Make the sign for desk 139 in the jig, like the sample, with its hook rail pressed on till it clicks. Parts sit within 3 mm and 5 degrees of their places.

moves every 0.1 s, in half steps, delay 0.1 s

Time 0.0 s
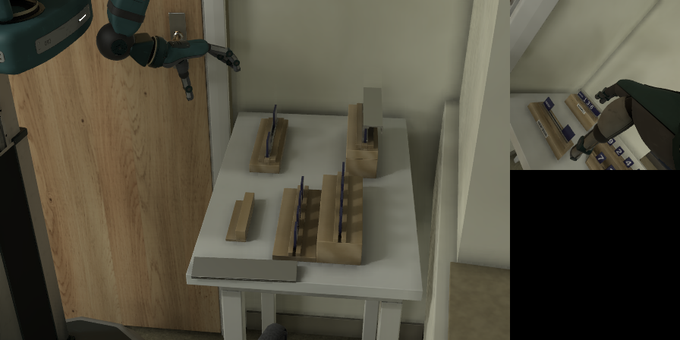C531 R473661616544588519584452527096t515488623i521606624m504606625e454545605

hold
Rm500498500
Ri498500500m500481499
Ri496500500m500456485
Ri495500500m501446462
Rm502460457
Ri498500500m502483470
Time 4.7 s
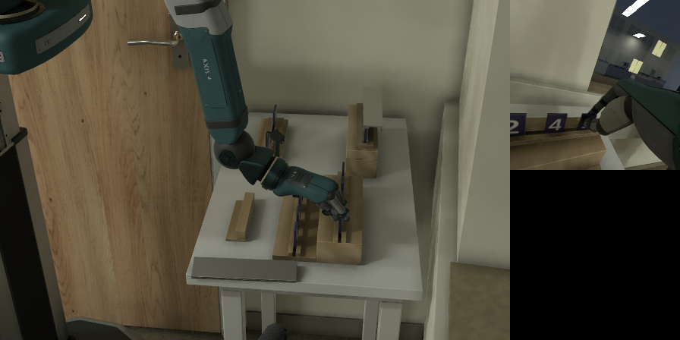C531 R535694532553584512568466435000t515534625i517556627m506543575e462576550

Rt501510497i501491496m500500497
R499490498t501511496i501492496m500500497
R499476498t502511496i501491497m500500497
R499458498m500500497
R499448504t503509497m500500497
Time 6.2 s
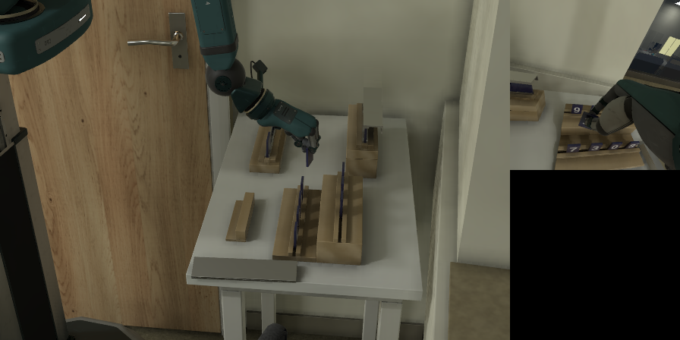C531 R522680575528590534583495445000t515537624i517552625m506544564e461551570

R472504612509484508500
R472506612507484502500
R470508610508484498500
R470510610508484493500
R470512610510484491500
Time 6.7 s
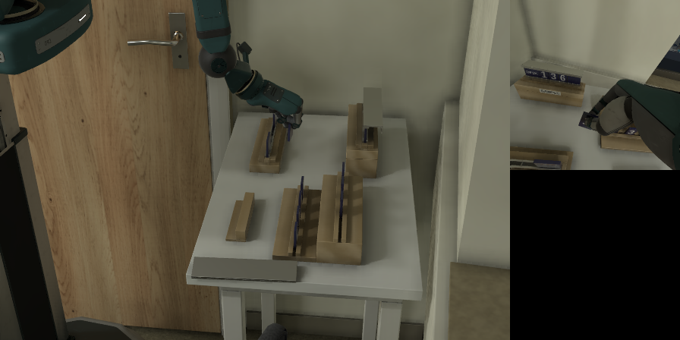C531 R514682604520588543591500458000t515537624i517552625m506545563e461550587

R469512608511484488500
R467514607511484488500
R469518602512484490500
R477532581510488493500
R484544555506492494500
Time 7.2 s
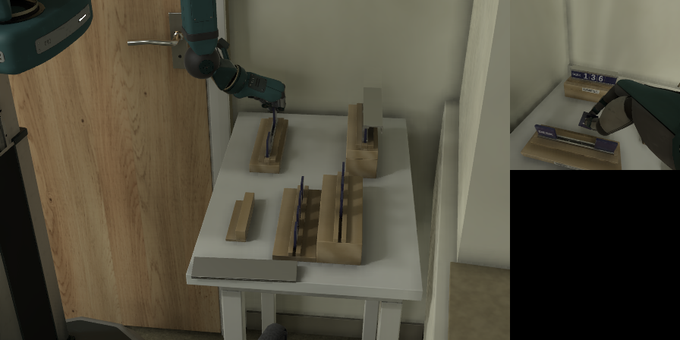C531 R507685629521582553595495470000t515537624i517552625m506545563e460557604

R490542528503496497500
R497532509
R499518503
hold
R500500500500500500500
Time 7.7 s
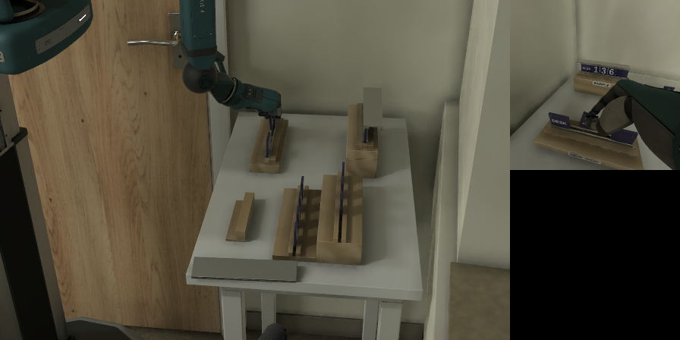C531 R505694637521580557596494474000t515537624i517552625m506545563e460568609

hold
hold
R502500508506502498500
R503502516510504499500
R504502520513504500500
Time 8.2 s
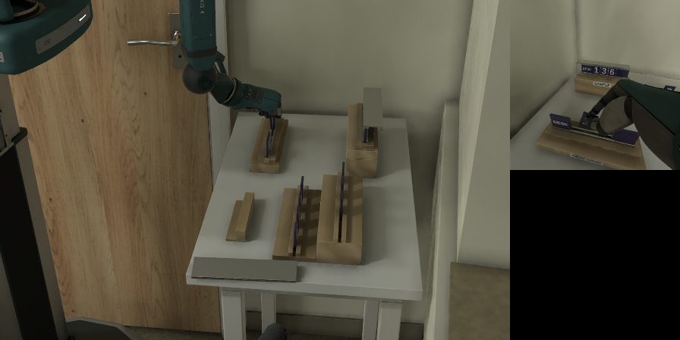C531 R506694638522578559596494473000t515537624i517552625m506545563e460568610

R507500521513504500500
R506504519510502499500
R502510518506500500500
R500514515504500499500
R502514508504500499500
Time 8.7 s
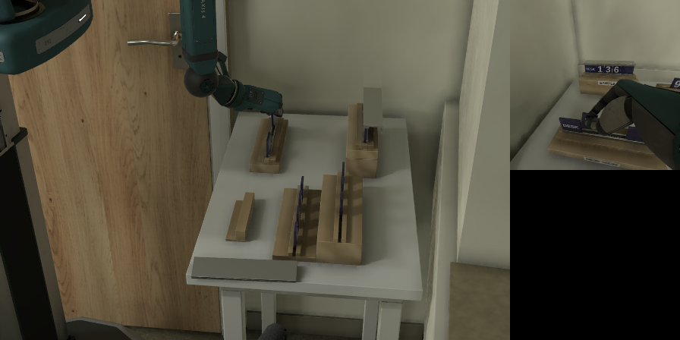C531 R507696643523573564595496470000t515537623i517552625m506545563e460572612

R501510502
R501504502
Rt503510497m500501499
R500500500
hold
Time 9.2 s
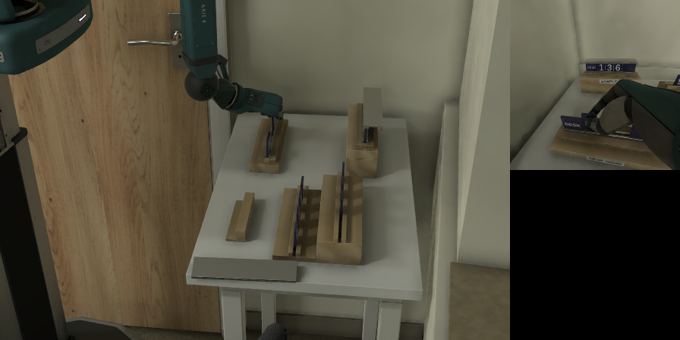C531 R507697644523572565595496470000t515537623i517552625m506545563e459575613

hold
R499502498504502501500
R499504496507504502500
R501508497
R502508499
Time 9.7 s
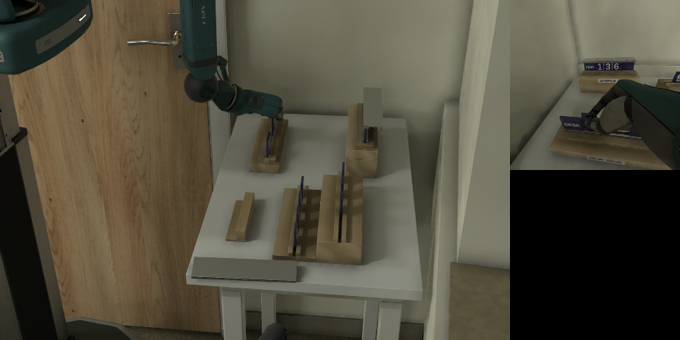C531 R507698644524570567595498468000t515537624i517552625m506546562e460576613

R500510500
R498510501
R501510502502500499500
R501510502
R500510500
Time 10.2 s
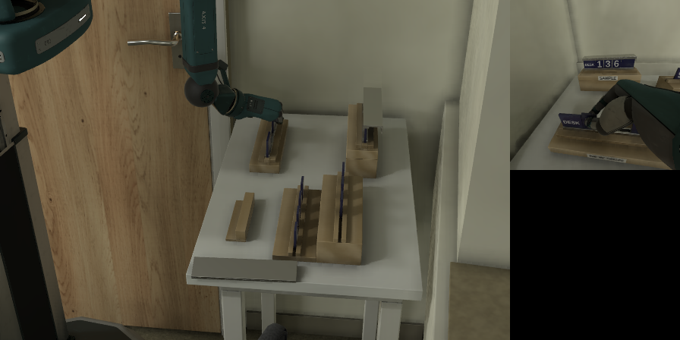C531 R507700644525570567595498468000t515537624i517552625m506546562e460578613

R500510500
hold
hold
hold
Rt501504499i501496499
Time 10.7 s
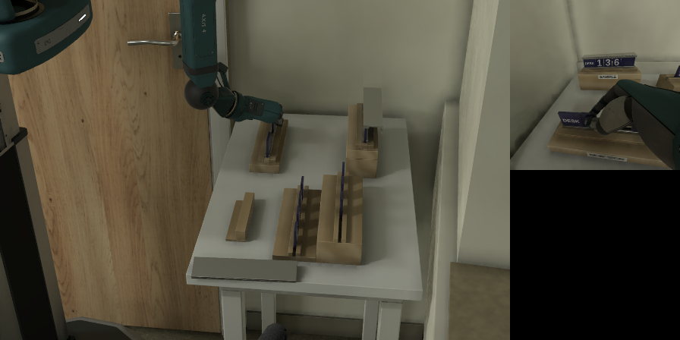C531 R507702644525570567595498468000t516538624i517552625m506546562e460580613

Rt499500500i500499500
Rt500498500i500502500
Rt500496500i499504499
Rt500489500i499513499m500500502
Rt500488500i499514499m500497504
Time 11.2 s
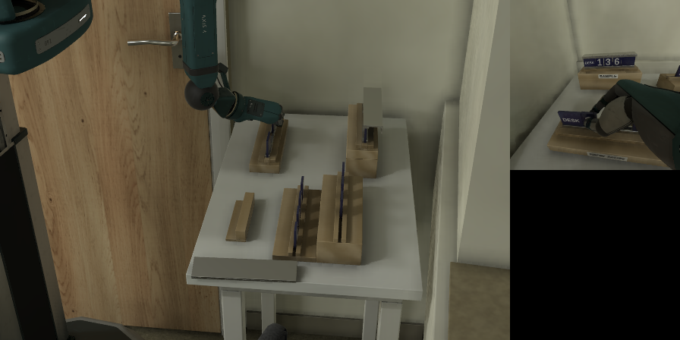C531 R507702644524570567595498468001t516534624i516556625m506546563e460580613

Rt499494500i499510500m500497506
Ri499503501m500500505
R500488500501500497500i500500501m500500504
R499468498502500493500
R500452485500502494500t500500501m500500502
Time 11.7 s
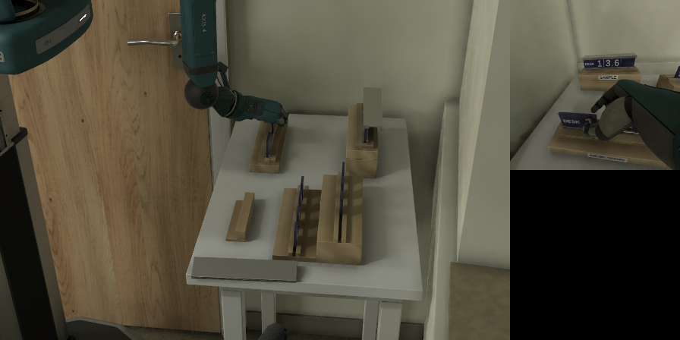C531 R507700644525569568595497468014t515526624i515568625m506543570e460580613

R502448461496506501500m500500502
R508458439488508510500m500500502
R513474420483510518500m500500502
R513486410482510523500m500500502
R515490403481512525500
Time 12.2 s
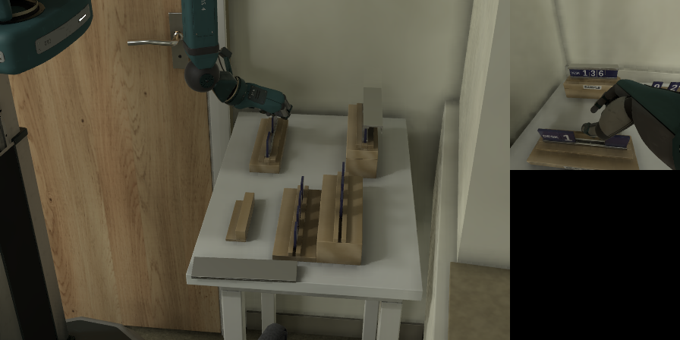C531 R509690629524577560592500462014t515526625i515567625m507543573e461566606

R516494398483512520500m500501501
R515498395485512513500
R514502393489512504500
R513506395490512495500
R511510396489512487500
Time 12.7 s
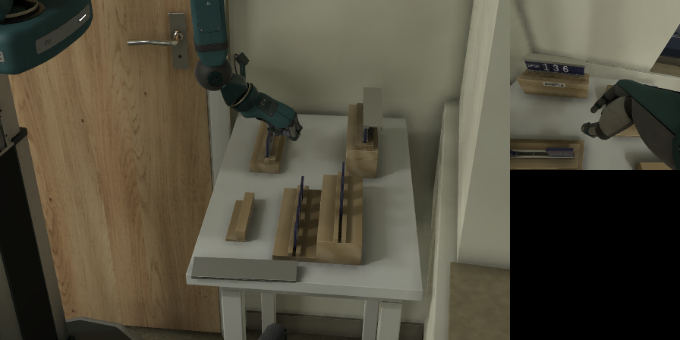C531 R513690602521586547587505451015t515526625i515567625m507544574e463557589

R509514394489512478500
R509516396489512472500
R508518399488512470500
R506516406487512473500
R506514418488512476500
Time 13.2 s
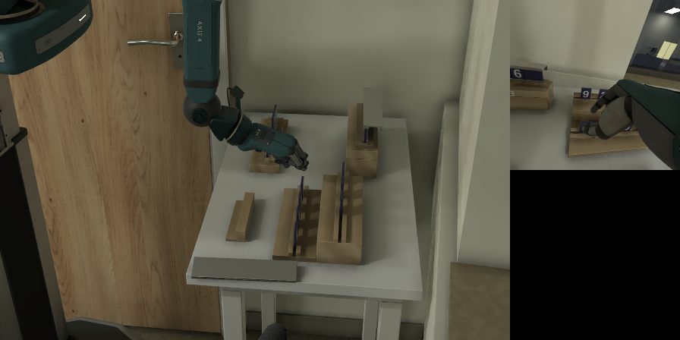C531 R516694576543583535580482443015t515526625i515567625m507544574e466567573

R505510437490508480500
R503508457491506486500
R500504473496504493500
hold
hold
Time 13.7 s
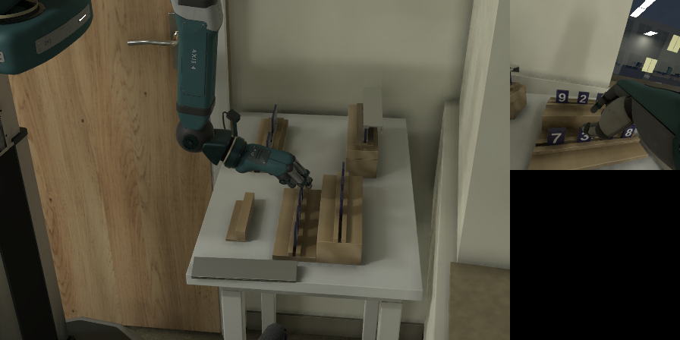C531 R517695563556579526573468440015t515526625i515567625m507544574e466577564

hold
R499514496
R499528492500502500500
R499534492
R498532494t500506500i500495500
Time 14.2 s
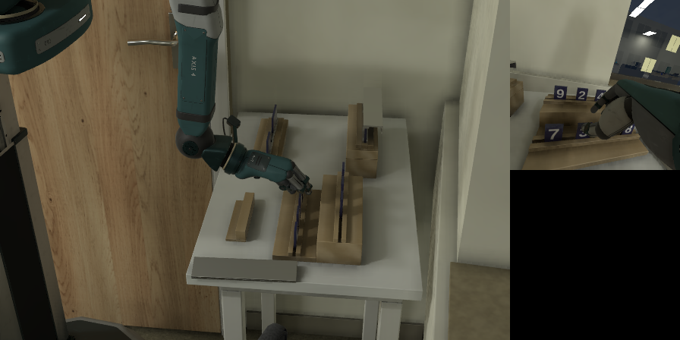C531 R517699562556579526573468439015t515526625i515567625m507544574e466580563

R497526497
R499518496t500506500i500495500
R499510498t500506500i500494500
Rt500505500i500494500
Rt500506500i501494500
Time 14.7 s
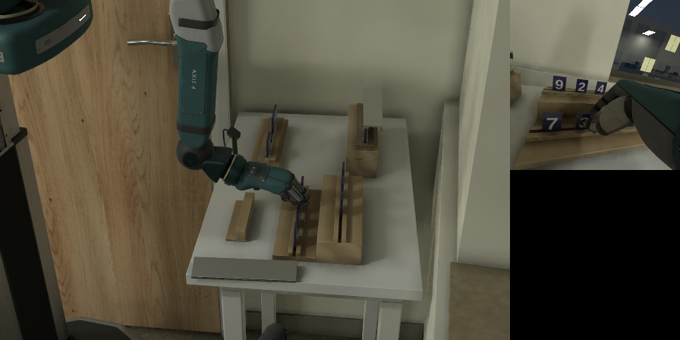C531 R517705561556579525573468439003t515534625i515560626m507544574e466586563

Rt500506500i501494500
Rt500502500
Rt501504498i501495498
R500498500t501509496i502491496m500500498
R500490500t501513495i502489495m500500497
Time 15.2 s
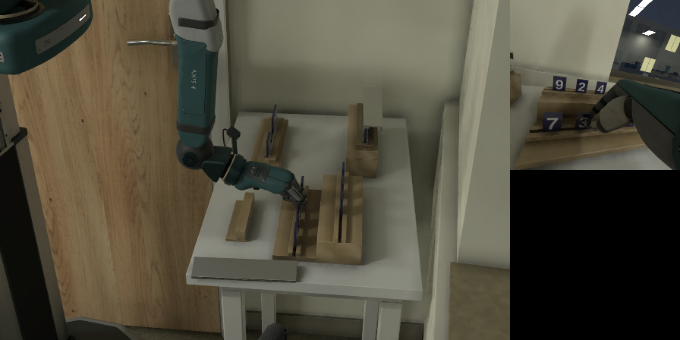C531 R517704561556579525573468439000t515537625i516555626m507544574e466586563

R502478499t501511496i501492497m500500497
R501462497m500500497
R500448500t502508498i501493498m500500497
R499432509503498503500t501504499i500496499m500500497
R497422524504496507500t501503499i500497499m500500497
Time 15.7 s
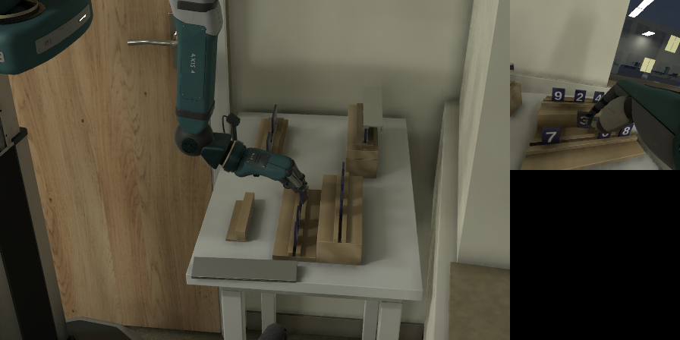C531 R517695561556579525573468439000t515539624i517554625m507544569e466578563

R494440552505492517500t501504499i500496499m500500497
R491468578508486525500t502506498i501495498
R492486593509484529500t502507498i501494498
R491492597508484531500t502509497i501493497m500501498
R488494600507482529500i501492497
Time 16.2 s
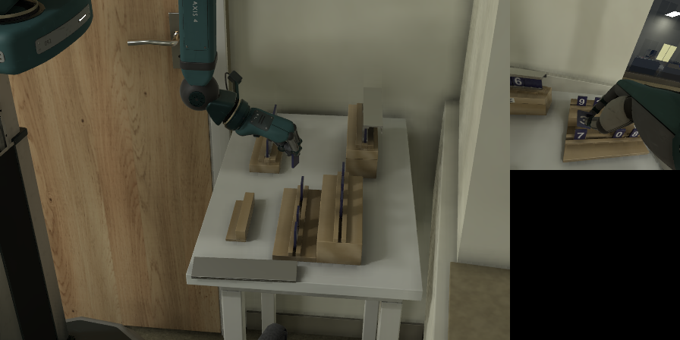C531 R514684579537586535583487446000t515538624i516554625m507544565e464558572

R487496605506482525500t502510497m500501498
R486498609505482517500
R485500612506482511500
R484504610506482500500
R483506610508482491500
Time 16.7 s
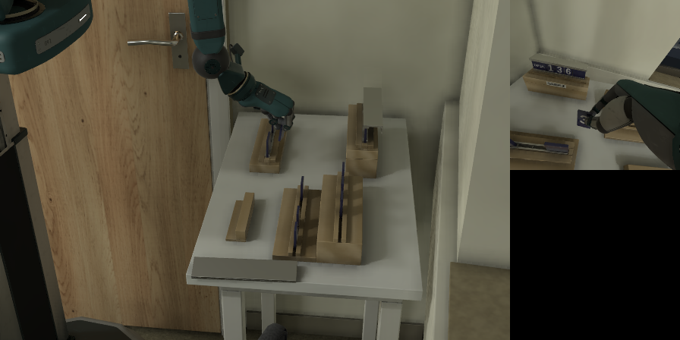C531 R510684607516589544591504460000t516539624i516554625m507545563e461551589

R480510609510482484500
R482516602511484482500
R485532578510488484500
R489546550507492489500
R493544525
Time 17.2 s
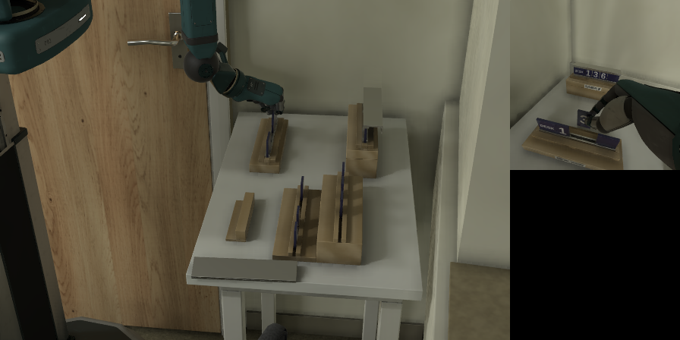C531 R506689631520583553596494473000t516539624i516554625m507545563e460560605

R497530509t501508497i501493497
R499516503502500499500t501507498i501494498m500500499
Rt501504499i501497499m500499500
Ri500497499m500499502
Rm500499503
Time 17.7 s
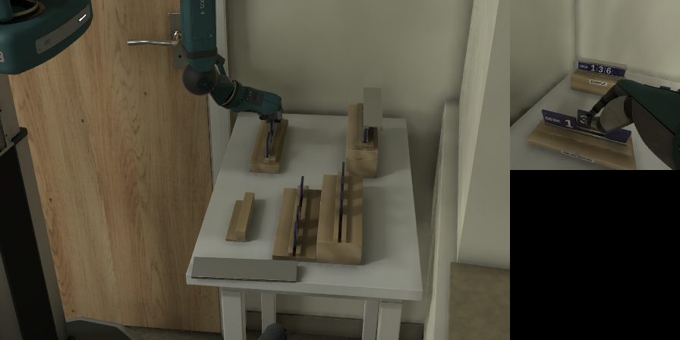C531 R505695634520581554596494474000t516538624i517555625m507545563e461568608

hold
hold
R499506498501500496500
R497512499504500492500
R496516499505502490500
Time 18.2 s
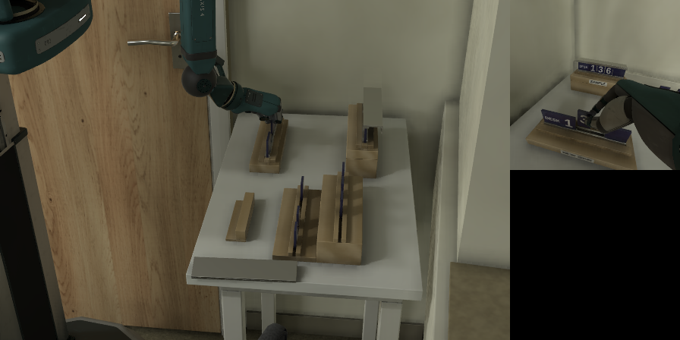C531 R505696633522581555596492474000t516538624i516555625m507544566e461569608

R496514499505500490500
R497512499504500492500
R500510500
R500508500
R499508498
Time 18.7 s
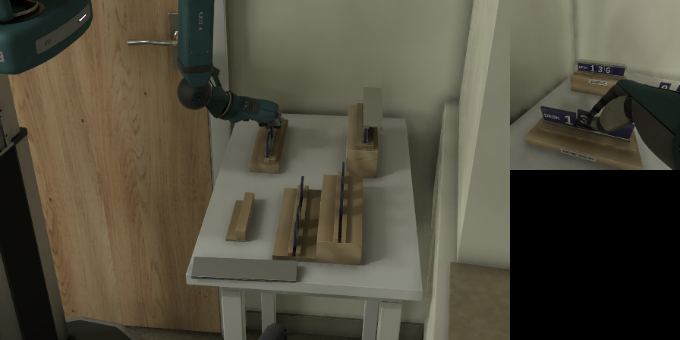C531 R505699634527577557595487473000t516538624i516555625m507544566e462576608

R499506498
R499504496498500501500
R499504496
R501504497
R501506497
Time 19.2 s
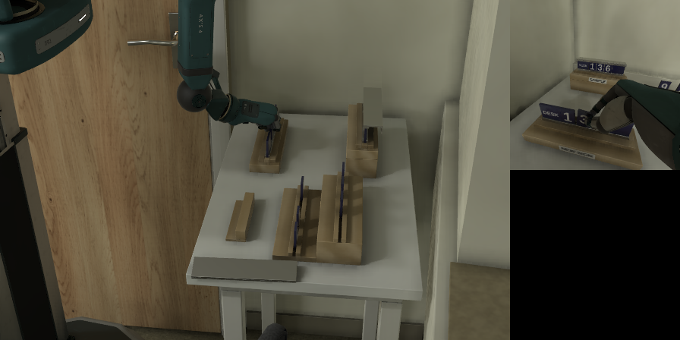C531 R505701633527578557595487473000t516538624i516555625m507544566e462577608

R500508500
R501506504
R502504506501500502500i501496499m500500501
R499502504t500504499
R499500503t500505498i501495498
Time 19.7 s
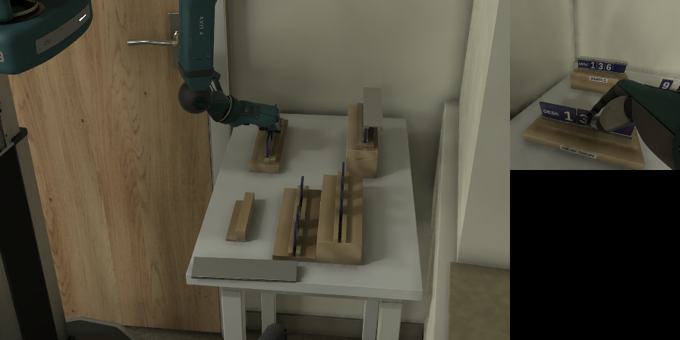C531 R505702634526578557596488473000t516539624i516555625m507544566e462578608

Rt500506498i501494498m500500499
Rt500504498
Rt500503499i500496499
hold
Rm500500501
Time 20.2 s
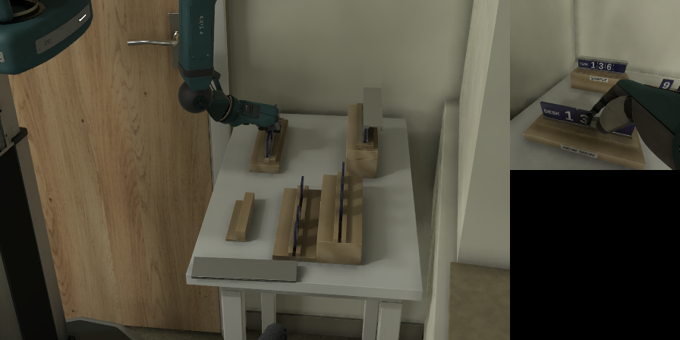C531 R505702634526578557596488473000t516539624i516555625m507544566e462578608

hold
R498500501t500503499i501497499
Rt500501500i500499500m500500499
Rt500499500i500501500m500500499
Rt500497500i499503500
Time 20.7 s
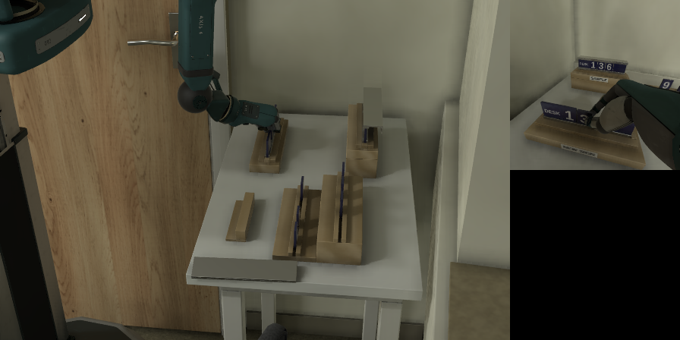C531 R505702634526578557596488473000t516538624i516556626m507544566e462578608

Rt500495500i499505500
Rt500489500i499511500m500500502
hold
Rm500498505
hold
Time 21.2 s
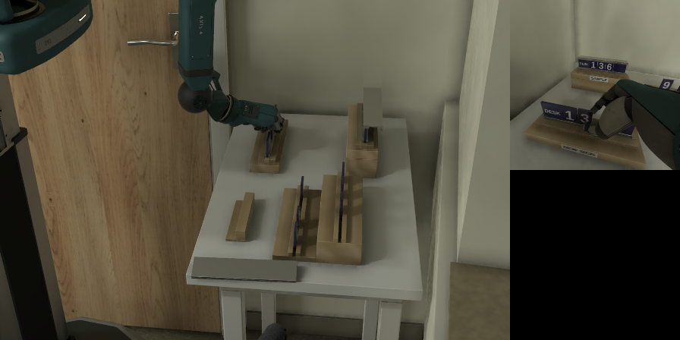C531 R505702634526578557596488473013t516527624i515566625m507544568e462578608

Rm499499504
R500496500501500497500t499500500
R499478498502500493500m500500502
R503458495504502492500m500501502
R514444479501506497500
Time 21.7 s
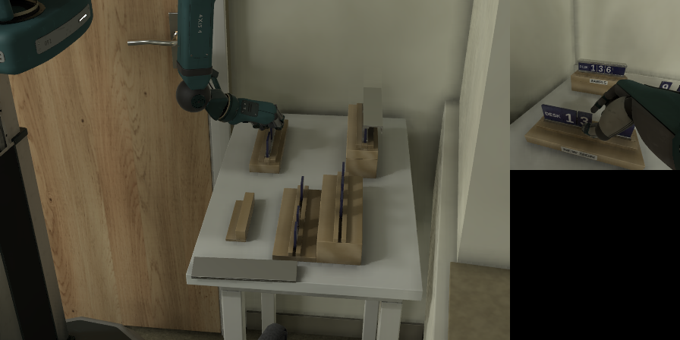C531 R505699634528577558595485473014t515526624i515568626m506542573e462577608

R525444461496510508500
R535456445493512519500
R542468434492516528500
R545474425493518530500
R549476417492518528500
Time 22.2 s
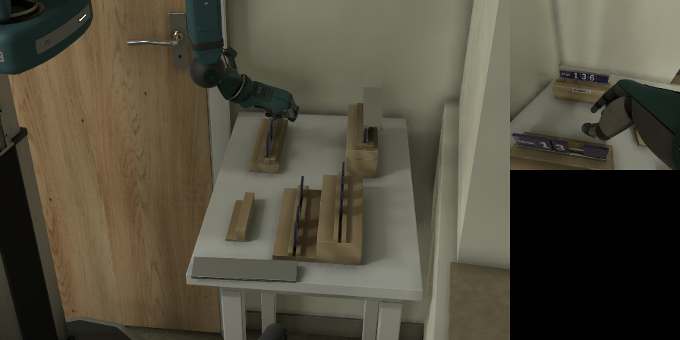C531 R513687621523582552593497463014t515526624i515568626m506543574e462561600

R553482410496518520500
R554486405497520511500
R553494403500520500500
R553498403499518490500
R549504405498518482500
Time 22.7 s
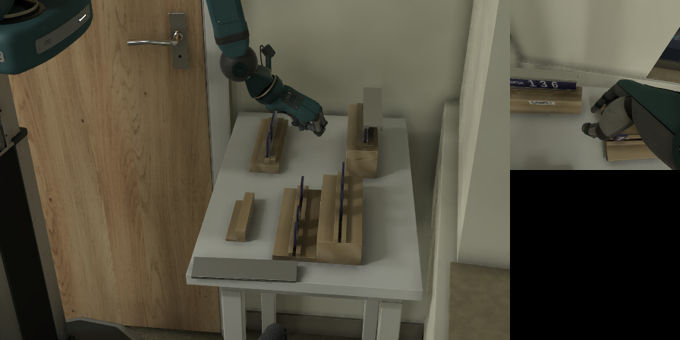C531 R527684597523586546584506447014t515526624i515568626m506543574e462554585

R546508408499516477500
R541508418499514477500
R535508430498512480500
R524506450500508485500
R514504466499506490500
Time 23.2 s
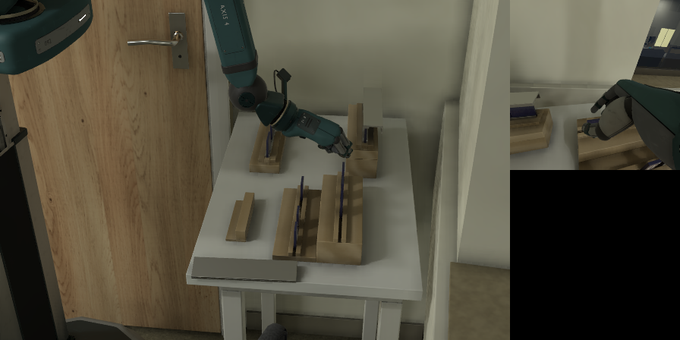C531 R539686577543580541577491436014t515526624i515568626m506543574e465563574

R507500481
hold
hold
hold
R500522500
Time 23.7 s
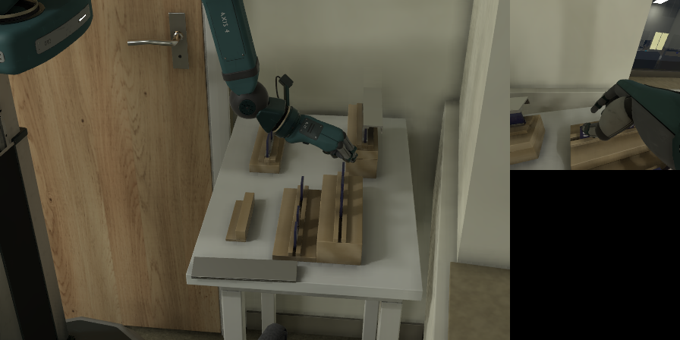C531 R540686573547579540575489435014t515526624i515568626m506543574e465566571

R500542500t500504500i500494500
R500544500502502499500
R500534500t500504500i500494500
R499518498500500500500t500504500i501494500
Ri501494500
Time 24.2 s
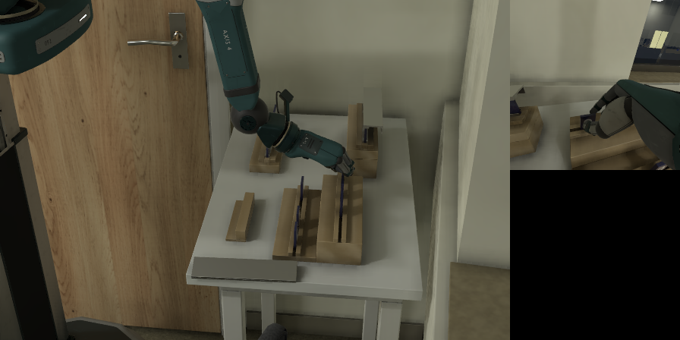C531 R540694574547579540575489435007t515531624i515561626m506543574e467574571

Rt500503500i501494500
R500500500t500504500i500494500
Rt500504500i501494499
Rt500504500
Rt501503499i501495498
